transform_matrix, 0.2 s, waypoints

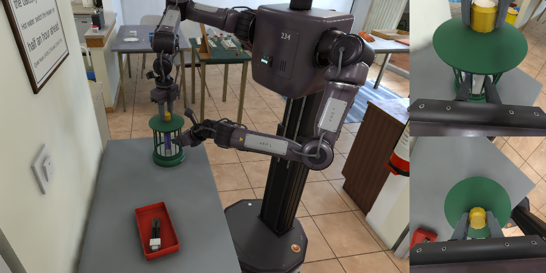R 445 -239 214, 0 0 -100, -95 -32 0, 32. L 427 -188 121, 25 -79 -56, -95 -31 0, 25. Base. Camera 864 635 746, -48 -68 -55, -83 56 3
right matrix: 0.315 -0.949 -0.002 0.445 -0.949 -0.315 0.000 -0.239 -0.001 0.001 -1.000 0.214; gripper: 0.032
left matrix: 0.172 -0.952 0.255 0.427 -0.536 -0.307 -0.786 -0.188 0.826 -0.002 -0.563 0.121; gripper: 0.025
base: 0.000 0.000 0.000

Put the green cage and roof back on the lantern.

right matrix: -0.176 -0.984 -0.002 0.445 -0.984 0.176 0.002 -0.240 -0.002 0.003 -1.000 0.211; gripper: 0.022
left matrix: 0.175 -0.952 0.251 0.427 -0.540 -0.306 -0.784 -0.188 0.823 0.001 -0.568 0.116; gripper: 0.015
